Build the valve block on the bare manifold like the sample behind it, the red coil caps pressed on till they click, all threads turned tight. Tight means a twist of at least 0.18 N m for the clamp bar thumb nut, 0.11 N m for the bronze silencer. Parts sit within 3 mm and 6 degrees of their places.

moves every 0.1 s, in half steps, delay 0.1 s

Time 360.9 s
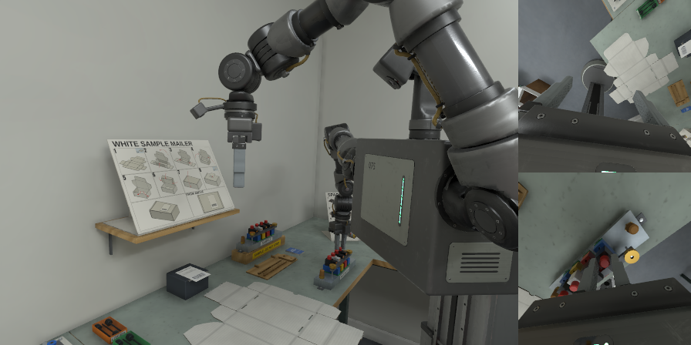C507 R594628587499600500591501542025e580499574 L487525407500600500492500600110e542439364

R500486500
R500464500500500500535
R506442496
R518426488
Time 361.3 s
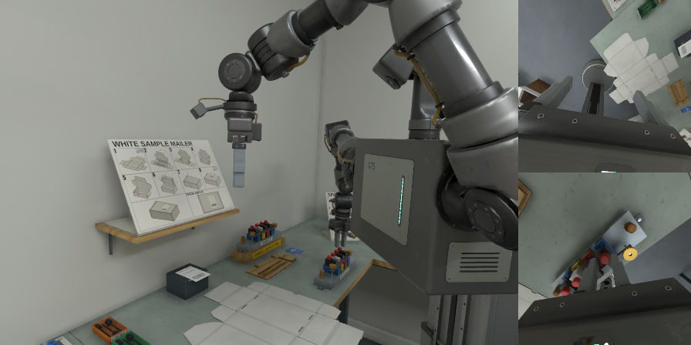C507 R594622587499600500591501542031e580492573 L487525407500600500492500600110e542439364

R527414483
R535408480499500497500
R532424481
R526448485
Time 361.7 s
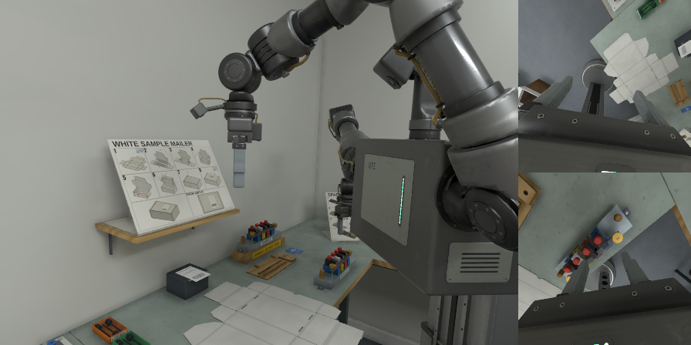C507 R600604583500600501591499542060e582476566 L487525407500600500492500600110e542439364

R515474491
R507490499
hold
hold
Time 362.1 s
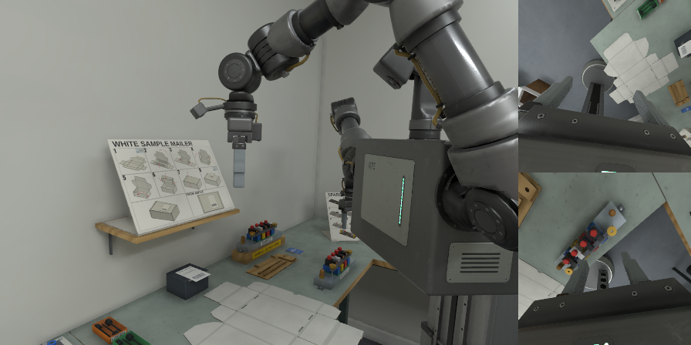C507 R602601582500600500591500542060e583473564 L487525407500600500492500600110e542439364

hold
hold
hold
hold
hold
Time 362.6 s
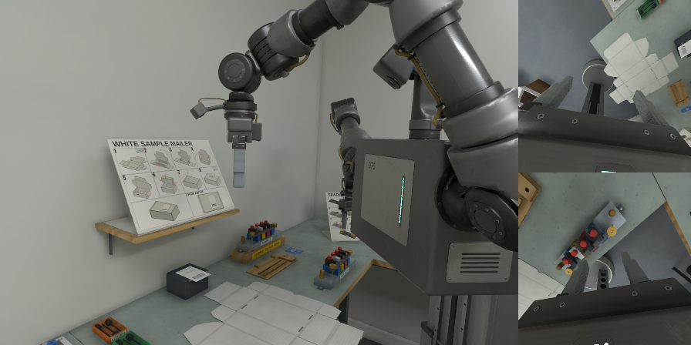C507 R602601582500600500591500542060e583474564 L487525407500600500492500600110e542439364

hold
hold
hold
hold
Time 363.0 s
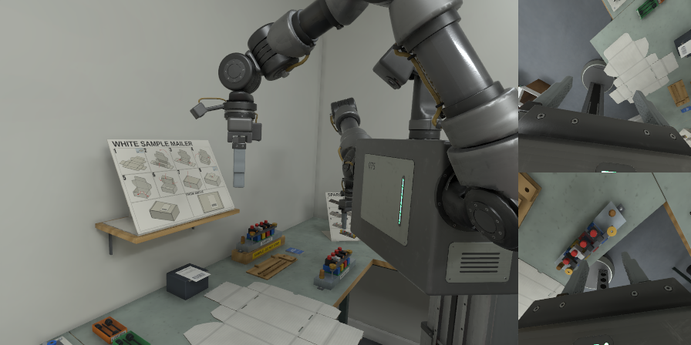C507 R602601582500600500591500542060e583474564 L487525407500600500492500600110e542439364

hold
hold
hold
hold
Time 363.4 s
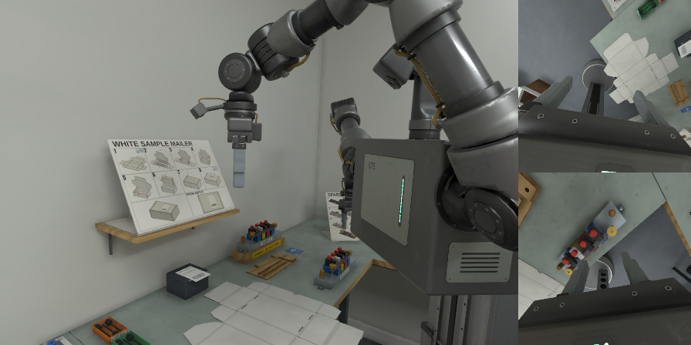C507 R602601582500600500591500542060e583474564 L487525407500600500492500600110e542439364

done
